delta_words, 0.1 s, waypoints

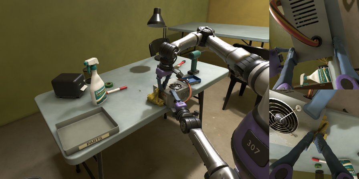R 116 446 819, -11 98 16, -83 0 -56, 2. L 164 505 776, -18 1 98, 0 100 -1, 89. Camera 548, -3 48 88, 100 7 0

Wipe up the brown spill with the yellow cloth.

R right 11 up 1 near 5 tipaway 1 close 2 L right 1 tipaway 0 close 8
